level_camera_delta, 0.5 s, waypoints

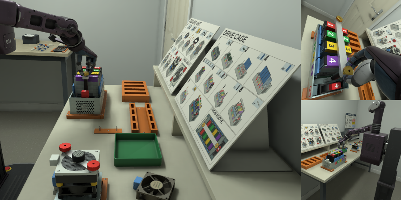R -237 280 959, -1 100 -1, 52 1 85, 18, tips 13 24 104, 20 55 105, 5 55 106, -8 35 48, -18 34 43. Base. Camera 458, 2 37 93, 100 -6 0

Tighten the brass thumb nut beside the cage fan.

R499500500500610499485t503517495i498491497m499489496r499501499l500500500 B500500500
